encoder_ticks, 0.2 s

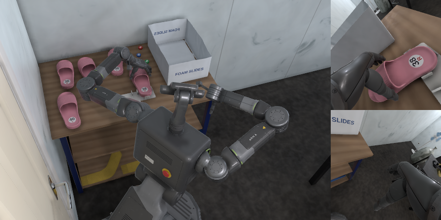R joints 122 17 -96 117 -107 87 -79, 436 16 164, 0 0 -100, 100 0 0, 96, tips 15 -12 123, 21 106 124, 4 106 125, -13 107 122, -28 104 102. L joints -35 77 48 93 105 -66 -43, 401 538 49, 0 0 -100, -85 52 0, 96, tips 16 13 123, 22 -107 124, 4 -106 125, -13 -106 121, -27 -101 104. Torso joints 188. Base. Camera -635 -449 1487, 51 38 -78, 65 -76 5
3433,2243,952,3380,832,3038,1150,96,15,-12,123,21,106,124,4,106,125,-13,107,122,-28,104,102,1655,2920,2598,3104,3238,1295,1562,96,16,13,123,22,-107,124,4,-106,125,-13,-106,121,-27,-101,104,188,0,0,2048

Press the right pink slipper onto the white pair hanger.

3433,2244,952,3380,832,3038,1150,96,15,-12,123,21,106,124,4,106,125,-13,107,122,-28,104,102,1655,2920,2598,3104,3238,1295,1562,96,16,13,123,21,-106,124,4,-106,125,-13,-107,121,-28,-105,102,188,0,0,2048
